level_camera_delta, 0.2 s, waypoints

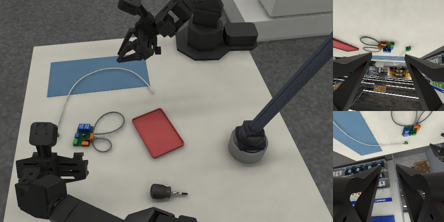R -118 537 623, -77 64 -6, 0 -9 -100, 27. L -241 661 395, 4 63 78, -100 3 2, 60. Camera 735, 0 78 63, 100 -1 0

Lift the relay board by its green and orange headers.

R498501492503483511500 L501511508499505505500
